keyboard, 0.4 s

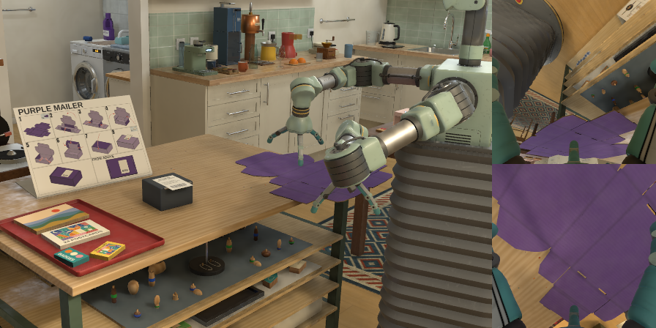R 198 606 2078, -2 98 20, 89 11 -45, 142, tips 0 -108 127, 95 55 129, -95 55 129. L 311 666 1721, -1 98 21, -85 10 -51, 142, tips 0 109 127, 94 -54 130, -94 -54 130. Base. Camera 1587, 1 30 95, 100 -3 0

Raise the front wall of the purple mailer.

R> d1 w2 L> d1 w2 B -53 -68 -0.4
